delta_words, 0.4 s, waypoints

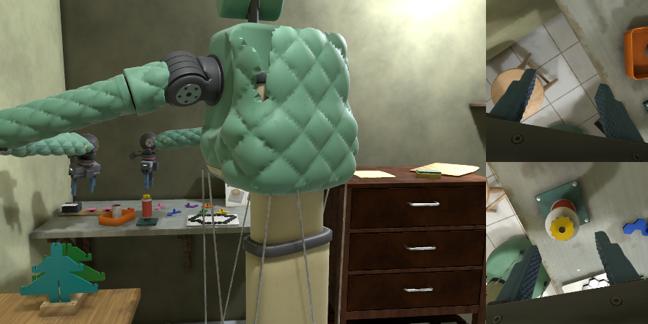R -446 371 1756, -5 100 3, 4 -2 100, 60. L -671 352 1559, -22 96 19, 64 0 77, 66. Base. Camera 553, 0 15 99, 100 0 0

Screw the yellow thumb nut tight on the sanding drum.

R right 38 up 35 away 11 tipaway 6 tipleft 11 L right 1 up 1 B500500500
